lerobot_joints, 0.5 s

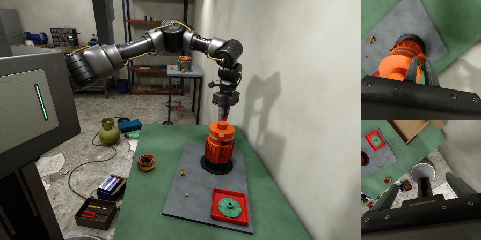R joints 167 -6 -146 82 -25 84 -171, 452 -65 1354, 0 0 -100, 0 -100 0, 110. L joints 123 51 -141 72 -73 26 -111, 532 572 999, 0 0 -100, 59 80 0, 16. Torso joints 720. Base. Camera 647 -216 1372, -33 83 -45, 92 39 4
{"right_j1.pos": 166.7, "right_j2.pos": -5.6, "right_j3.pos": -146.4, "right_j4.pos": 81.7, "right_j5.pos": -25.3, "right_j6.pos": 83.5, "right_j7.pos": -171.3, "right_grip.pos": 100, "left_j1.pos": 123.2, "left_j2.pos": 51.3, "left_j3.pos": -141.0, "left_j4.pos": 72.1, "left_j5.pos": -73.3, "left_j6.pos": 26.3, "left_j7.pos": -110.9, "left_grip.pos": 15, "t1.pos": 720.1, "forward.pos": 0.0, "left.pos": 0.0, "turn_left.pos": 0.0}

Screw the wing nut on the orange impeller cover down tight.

{"right_j1.pos": 166.6, "right_j2.pos": -5.6, "right_j3.pos": -146.4, "right_j4.pos": 81.7, "right_j5.pos": -25.3, "right_j6.pos": 83.4, "right_j7.pos": -171.3, "right_grip.pos": 100, "left_j1.pos": 123.0, "left_j2.pos": 51.4, "left_j3.pos": -140.8, "left_j4.pos": 72.0, "left_j5.pos": -73.4, "left_j6.pos": 26.2, "left_j7.pos": -112.7, "left_grip.pos": 31, "t1.pos": 720.5, "forward.pos": 0.0, "left.pos": 0.0, "turn_left.pos": 0.0}
